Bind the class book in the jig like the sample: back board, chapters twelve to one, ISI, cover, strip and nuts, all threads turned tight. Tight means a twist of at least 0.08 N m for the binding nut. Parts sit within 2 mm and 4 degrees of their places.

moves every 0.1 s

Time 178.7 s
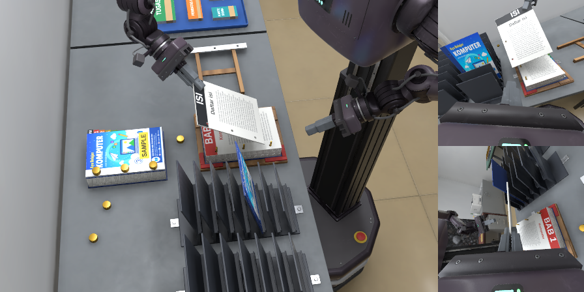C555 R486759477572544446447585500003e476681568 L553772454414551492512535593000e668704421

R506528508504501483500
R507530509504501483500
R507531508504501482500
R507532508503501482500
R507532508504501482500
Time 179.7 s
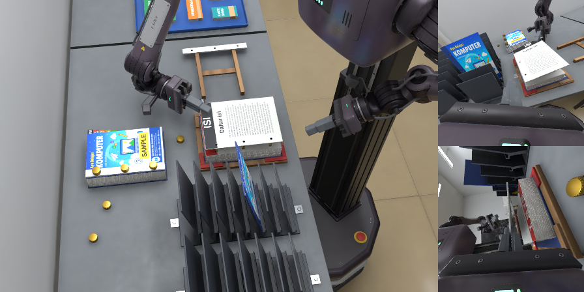C555 R491791484584507447499599511003e474708534 L553772454414551492512535593000e668704421

hold
hold
hold
hold
R502499500500500499500
R502500499
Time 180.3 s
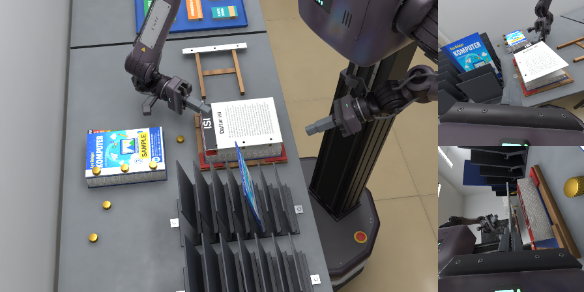C555 R491791484584507447499599511003e475709533 L553772454414551492512535593000e668704421

hold
R501499499
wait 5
R502500501
R502501501
R502503501
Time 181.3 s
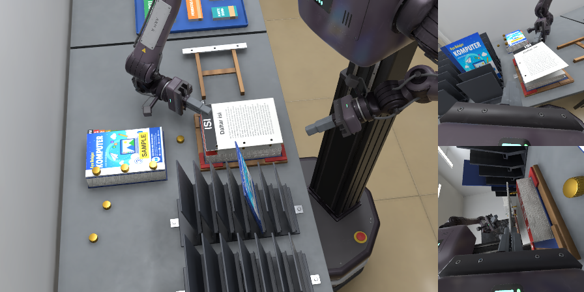C555 R491791484584506447499599511003e475710533 L553772454414551492512535593000e668704421

R501504500501500500500
R501503499506500501500
R501502498510500502500
R501500499507500501500
hold
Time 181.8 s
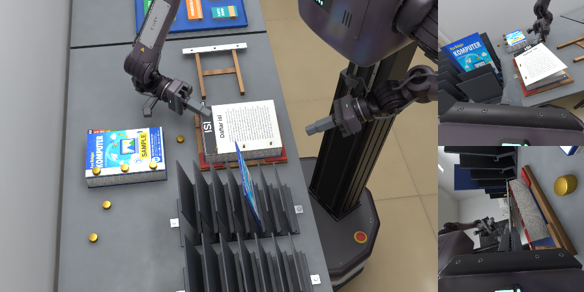C555 R492793483584513448498598521003e474709533 L553772454414551492512535593000e668704421

hold
hold
hold
hold
R501500500500500500519
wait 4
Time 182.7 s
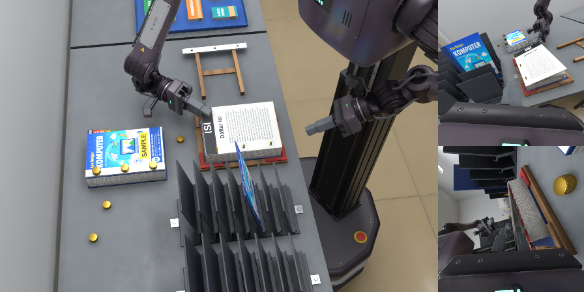C555 R491793483584513448498598521022e474709533 L553772454414551492512535593000e668704421

hold
R498498503
R492497506
R481495512500500501500
R470493518
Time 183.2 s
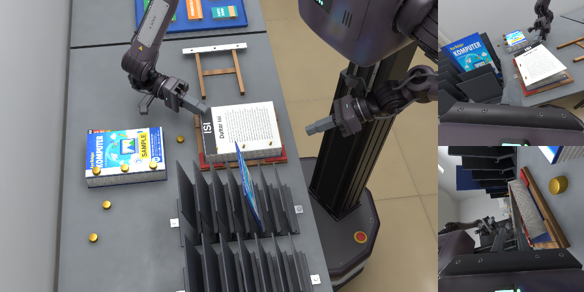C555 R487792486584513448498598521022e474708533 L553772454414551492512535593000e668704421

R469484519499500504500
R478470513498500510500
R492466503498500515500
R506472490496499517500
R514479482495497517500
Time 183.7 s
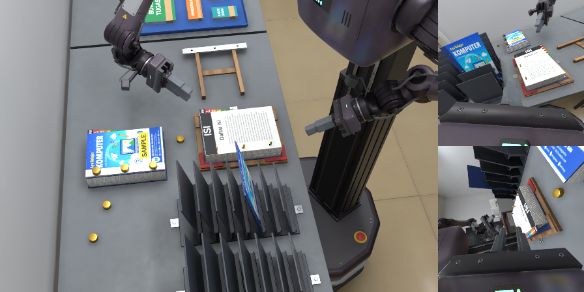C555 R478780490580528447478596517022e469692547 L553772454414551492512536593000e668704421

R516482478495497517500
R516483476495498517500
R516484476495498517500
R515484476495498517500
R515484477495498517500
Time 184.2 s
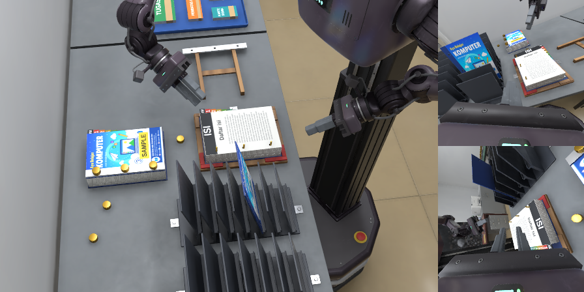C555 R486771477570548447447585507022e473685563 L553772454414551492512535593000e668704421

R516484477495498517500
R516483477495498517500
R516483476495498517500
R516484476495498517500
R515484477495498517500
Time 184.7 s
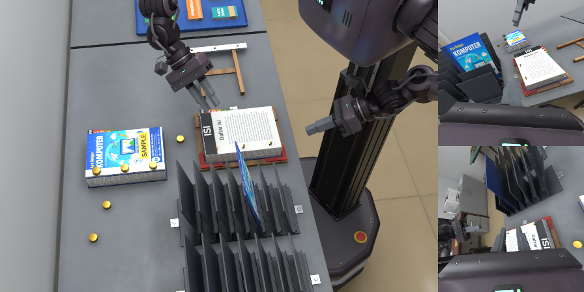C555 R494762464554564445422563497022e476681568 L553772454414551492512535593000e668704421

R515483477495498517500
R515483477495498517500
R515483476495498517500
R515484470495498516500
R515486461496499513500
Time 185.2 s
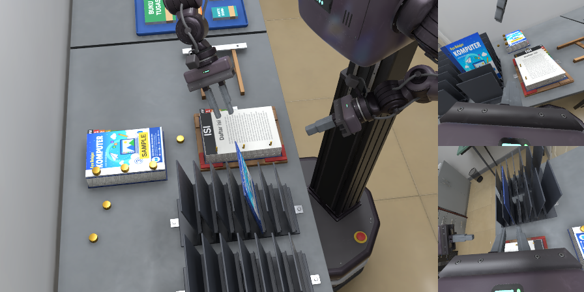C555 R502753450533573440407534490022e473681563 L553772454414551492512536593000e668704421

R513491453498499509500
R510497450
R510506458499500501500
R510517472
R510522488
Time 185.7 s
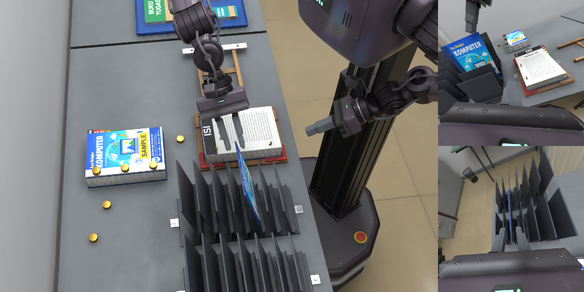C555 R507755427528574439404526488022e466688540 L553772453414551492512535593000e668704422

R507520498
R504513502
hold
hold
R500500500
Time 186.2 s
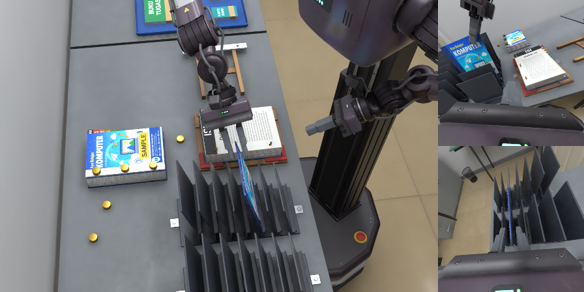C555 R509760426528574438404526488022e467691538 L553772454414551492512535593000e668704421

hold
R501500501500500501478
hold
R501499501500500500500
R501499501
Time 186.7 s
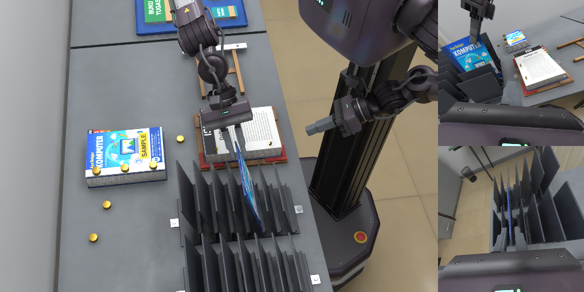C555 R509761426527574439404526488015e467691538 L553772454414551492512535593000e668704421

hold
hold
R500496500
R498490500
R497485500
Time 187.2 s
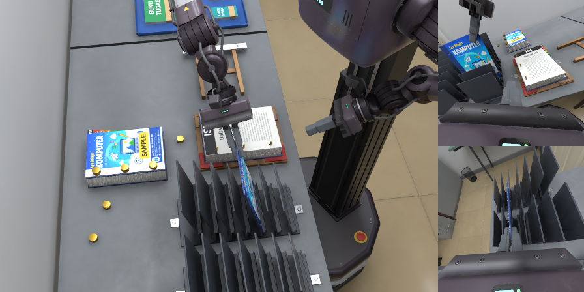C555 R509759426528574439404526488003e467690538 L553772454414551492512535593000e668704421

R496483500
R497487501
hold
hold
hold
hold
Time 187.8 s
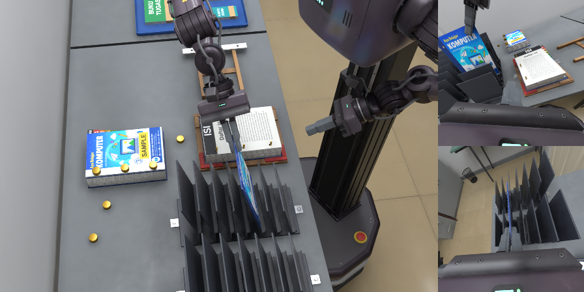C555 R508754426528574439404526488003e466688539 L553772454414551492512535593000e668704421

R505492501
R507483505
R501472515
R494466527
R490476541499497500500
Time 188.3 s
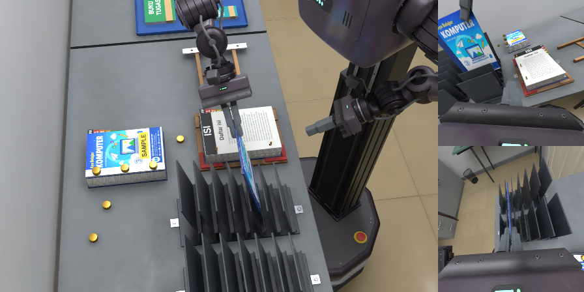C555 R508745430527574438404526488003e466683546 L553772453414551492512535593000e668704421

R489492551499495499500
R489500555498494499500
R488502554498493500500
R487503553499494499500
R487504549500495497500
